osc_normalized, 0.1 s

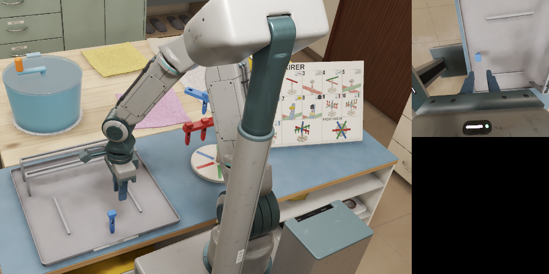R 391 158 971, 0 0 -100, 100 -5 0, 28. Base. Camera -497 534 1901, 65 -46 -60, -51 -85 10

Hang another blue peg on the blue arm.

[-0.006, 0.048, -0.035, 0.000, 0.000, 0.000, 0.49, 0.000, 0.000, 0.000]
